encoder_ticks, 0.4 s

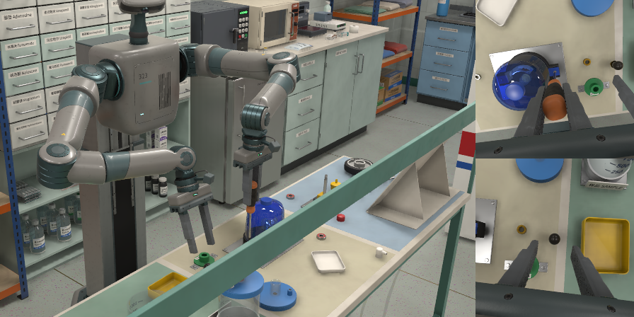R joints 70 53 -84 120 -125 81 73, 588 -271 104, 34 -2 -94, -7 -100 0, 58. L joints 97 2 -103 78 -80 79 74, 622 -88 196, 0 0 -100, 0 -100 0, 29. Torso joints 735. Base. Camera 1623 -1442 1020, -57 73 -38, 78 63 3
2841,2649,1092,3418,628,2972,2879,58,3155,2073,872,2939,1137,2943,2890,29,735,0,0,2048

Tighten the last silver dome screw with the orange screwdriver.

2841,2649,1092,3418,627,2972,2879,58,3178,2064,835,2936,1169,2913,3604,19,735,0,0,2048
